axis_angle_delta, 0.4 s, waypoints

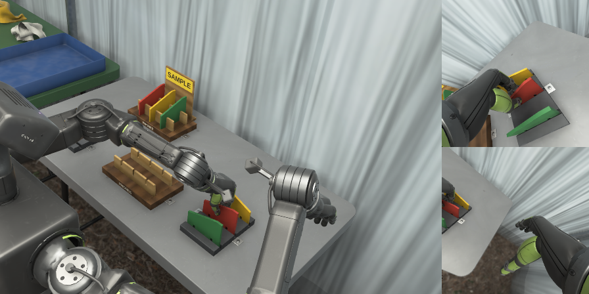R 418 -444 243, 0 -1 -100, 100 -1 0, 96, tips 15 -12 123, 21 106 124, 4 106 125, -13 107 122, -28 104 102. L 495 -187 65, 4 0 -100, -100 7 -4, 1, tips 15 -38 124, 24 -54 125, 6 -54 125, -10 -40 64, -21 -39 58. Base. Camera -253 -701 945, 65 47 -60, 64 -76 11

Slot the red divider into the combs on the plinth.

right position: 0.0 0.0 0.0
left position: 0.1 0.2 2.4; rotation: 0.14 0.10 0.99 0.5; gripper: 0.0; thumb: 0.2 -2.1 -0.8; index: -0.2 1.2 -0.5; middle: -0.1 1.0 -0.5; ring: 0.0 0.0 -0.5; little: 0.1 -0.1 -0.4
base: 0.0 0.0 0.0
